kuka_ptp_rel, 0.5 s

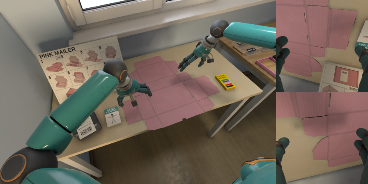R joints 104 51 -72 64 95 -71 -59, 683 -152 107, 17 24 -96, -8 97 23, 119, tips 0 -69 146, 12 67 147, -12 67 147. L joints 90 76 -56 107 90 -76 -36, 545 213 150, 19 -22 -96, -1 97 -23, 119, tips 0 69 146, 12 -67 147, -12 -67 147. Torso joints 383. Base. Camera 180 266 657, 61 -12 -78, -28 -96 -8

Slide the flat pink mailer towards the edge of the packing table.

R: PTP_REL {A1 -2.28, A2 -1.25, A3 -0.07, A4 -1.00, A5 -1.19, A6 2.11, A7 -0.58}
R: GRIP(91.9)
R: SET_thumb({thumb_x 0.0, thumb_y 9.5, thumb_z 0.2})
R: SET_index({index_x 0.0, index_y -9.8, index_z -0.1})
R: SET_middle({middle_x 0.0, middle_y -9.7, middle_z -0.1})
L: PTP_REL {A1 0.59, A2 -9.25, A3 -2.30, A4 -12.53, A5 -3.83, A6 1.16, A7 -4.69}
L: GRIP(91.9)
L: SET_thumb({thumb_x 0.0, thumb_y -9.4, thumb_z 0.5})
L: SET_index({index_x 0.0, index_y 10.4, index_z 0.4})
L: SET_middle({middle_x 0.0, middle_y 10.4, middle_z 0.4})
